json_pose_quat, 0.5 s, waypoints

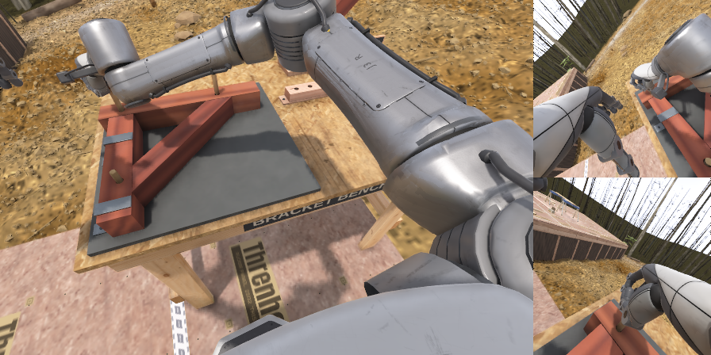R 787 145 131, 23 21 -95, 90 33 29, 0, tips 24 65 96, 24 60 110, 6 43 69, -11 41 63. L 611 236 257, 0 0 -100, -100 0 0, 104, tips 9 10 133, 25 -112 135, 7 -113 135, -11 -113 131. Base. Head -23 52. Camera 126 -28 481, 57 -25 -79, -40 -92 0
{"right": {"position": [0.787, 0.145, 0.131], "rotation": [0.036, 0.558, 0.814, 0.154], "gripper": 0.000, "thumb": [0.024, 0.065, 0.096], "index": [0.024, 0.060, 0.110], "middle": [0.006, 0.043, 0.069], "ring": [-0.011, 0.041, 0.063]}, "left": {"position": [0.611, 0.236, 0.257], "rotation": [0.001, 0.707, -0.707, 0.000], "gripper": 0.104, "thumb": [0.009, 0.010, 0.133], "index": [0.025, -0.112, 0.135], "middle": [0.007, -0.113, 0.135], "ring": [-0.011, -0.113, 0.131]}, "base": [0.000, 0.000, 0.000], "head": [-0.408, 0.900]}

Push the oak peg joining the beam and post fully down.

{"right": {"position": [0.787, 0.146, 0.080], "thumb": [0.024, 0.064, 0.106], "index": [0.023, 0.050, 0.077], "middle": [0.005, 0.042, 0.069], "ring": [-0.010, 0.041, 0.063]}, "left": {"position": [0.611, 0.236, 0.256]}, "base": [0.000, 0.000, 0.001], "head": [-0.407, 0.900]}
